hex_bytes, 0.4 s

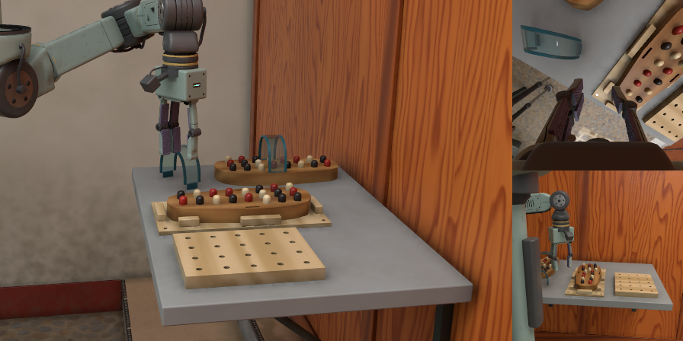R -128 359 1333, 1 100 -1, 74 -1 -68, 48. Camera 465, 1 29 96, 100 -3 0

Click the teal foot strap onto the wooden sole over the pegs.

A6E51D80E8057FB9581DE
